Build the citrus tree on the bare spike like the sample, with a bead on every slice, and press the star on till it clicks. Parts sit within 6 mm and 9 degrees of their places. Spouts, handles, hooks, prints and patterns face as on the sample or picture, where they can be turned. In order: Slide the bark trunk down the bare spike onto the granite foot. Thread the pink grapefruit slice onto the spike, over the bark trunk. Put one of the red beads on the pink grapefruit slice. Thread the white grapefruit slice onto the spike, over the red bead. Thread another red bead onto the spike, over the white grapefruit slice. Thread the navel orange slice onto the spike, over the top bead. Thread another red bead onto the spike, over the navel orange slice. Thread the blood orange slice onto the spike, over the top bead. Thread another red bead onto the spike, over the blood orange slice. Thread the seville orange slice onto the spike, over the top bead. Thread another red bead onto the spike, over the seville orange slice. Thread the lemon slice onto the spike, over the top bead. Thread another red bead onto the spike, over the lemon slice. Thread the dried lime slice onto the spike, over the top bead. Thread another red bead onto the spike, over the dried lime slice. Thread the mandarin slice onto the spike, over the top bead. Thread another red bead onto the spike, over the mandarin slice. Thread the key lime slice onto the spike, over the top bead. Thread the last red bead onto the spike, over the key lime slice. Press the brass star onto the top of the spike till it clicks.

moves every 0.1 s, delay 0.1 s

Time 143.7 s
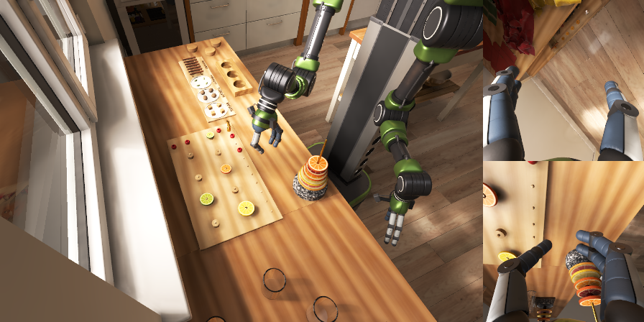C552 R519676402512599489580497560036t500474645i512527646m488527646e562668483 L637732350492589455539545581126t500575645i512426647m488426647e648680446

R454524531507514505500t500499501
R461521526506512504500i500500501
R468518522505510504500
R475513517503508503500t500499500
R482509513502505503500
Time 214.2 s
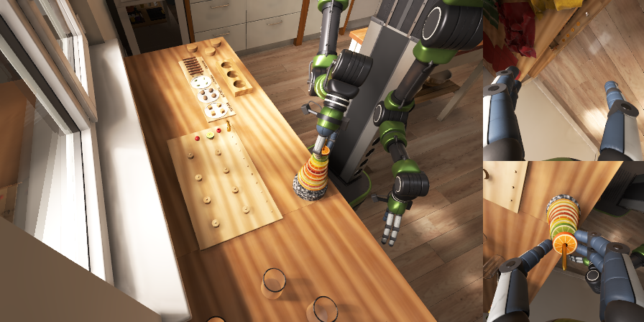C552 R561650375506600496558500582032t500476645i512525647m488525646e577651457 L634732349491589455540545580126t500575645i512426647m488426647e648680445

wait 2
R500498502t500503499i500497499m500497499
R499496503t500501500i500499500m500499500
R495490509t500499500i500501500m500501500
R487485517t500498500i500502500m500502500
R474486531500501500500t500497500i500504500m500504500
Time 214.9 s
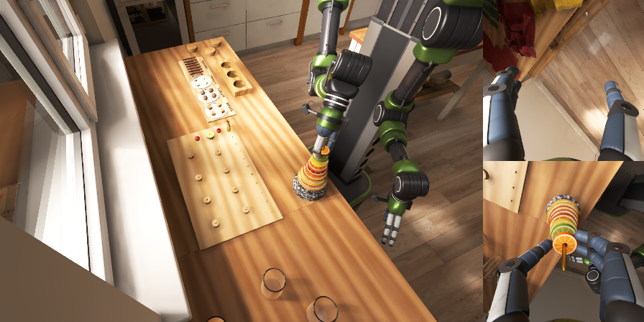C552 R560649376505600496558500582034t500474646i512525647m488526646e577651457 L634732349491589455540545580126t500575645i512426647m488426647e648680445

R462492544500503500500t500496500i500505500m500505500
R453500554500508500500t500494500i500505500
R450505558500513500500
R450509560501518499500
R452511560501522499500
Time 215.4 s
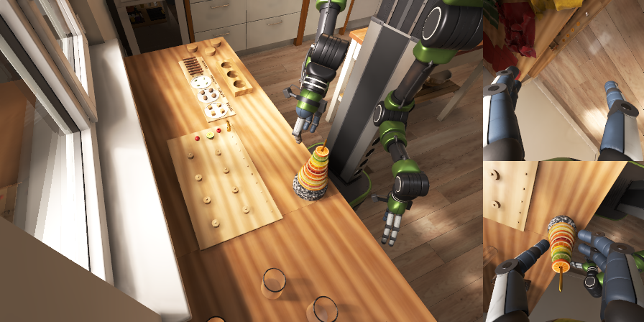C552 R547647391505600495563500578045t500469645i512531647m488531646e570655463 L634732349491589455540545580126t500575645i512426647m488426647e648680445

R452513560501525500500
R453514560501526500500
R453514560501527500500
R453514561501527500500
R453514560501527500500
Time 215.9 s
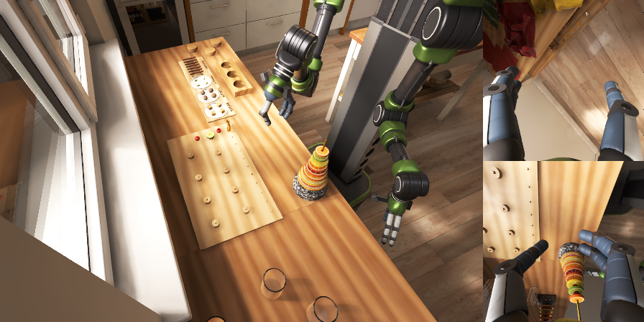C552 R526652415505600494586499551046t500468645i512531647m488531646e562664478 L634732349491589455540545580126t500575645i512426647m488426647e648680445

R453514560501527500500
R453515560501526500500
R453515560501526500500
R453514560502526500500
R454514560502527500500
